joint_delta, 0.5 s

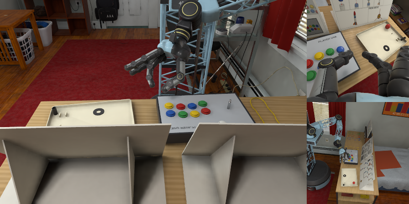R joints -54 85 -69 137 154 51 0, 652 -157 127, 65 -39 -65, -41 -90 13, 25, tips 0 -26 176, 30 121 160, 0 22 178, -30 124 157. Torso joints 586. Camera 1319 -153 537, -81 -3 -59, -4 100 0

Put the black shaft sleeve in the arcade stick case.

R627464497425434392566501t500500500i500504497m500501500r500501499
